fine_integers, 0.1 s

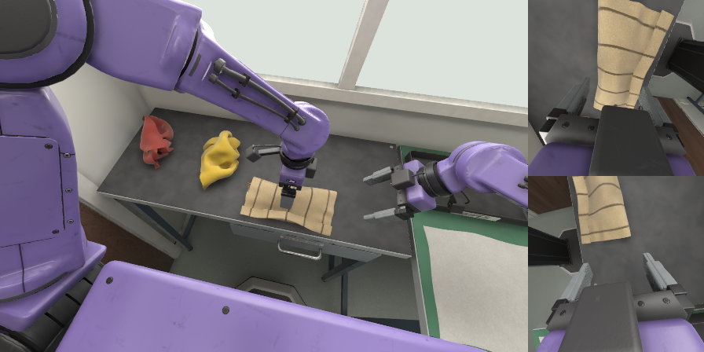R 400 -192 879, 1 53 -85, 100 -1 1, 94. L 394 7 876, 0 0 -100, -100 1 0, 91. Base. Head 12 58. Camera 117 14 1358, 52 11 -85, 21 -98 0
39981,-19180,87873,-19209,-18970,-5560,9375,39370,711,87587,-22054,22333,-4,9100,0,0,0,2105,10132

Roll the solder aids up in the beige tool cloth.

39996,-19156,87876,-19213,-18973,-5551,9375,39833,489,85376,-22051,22334,-6,9100,2,-3,0,2101,10130
